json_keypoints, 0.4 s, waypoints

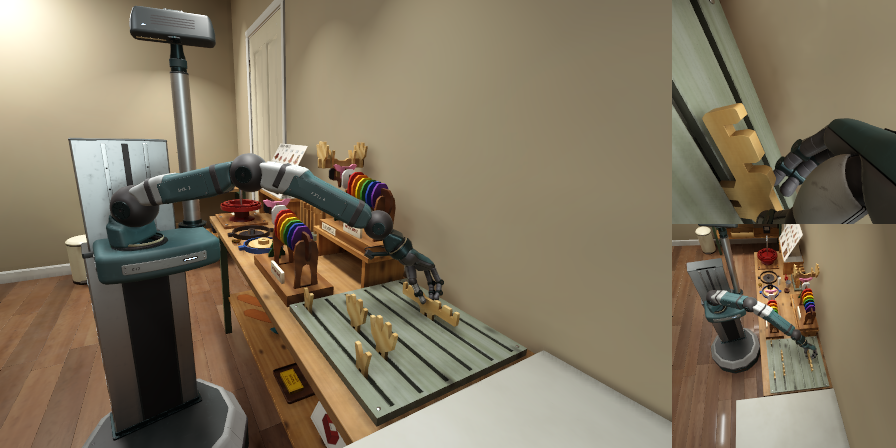R 621 576 850, 49 -9 -87, 17 99 -1, 24, tips 15 28 125, 24 66 126, 6 67 125. Base. Camera 1074 -105 1254, -75 60 -26, 62 79 3
{"arm": {"points": [562.2, 587.2, 953.7, 617.5, 554.9, 849.9, 624.8, 597.8, 849.6], "thumb": [14.6, 27.6, 124.7], "index": [24.1, 65.8, 125.6], "middle": [6.5, 66.5, 125.4]}, "base": [0.0, 0.0, 0.000]}

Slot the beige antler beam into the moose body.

{"arm": {"points": [562.0, 586.7, 946.1, 617.9, 556.2, 842.4, 624.7, 596.7, 842.2], "thumb": [15.1, 30.5, 124.7], "index": [24.1, 62.8, 125.6], "middle": [6.5, 63.9, 125.4]}}
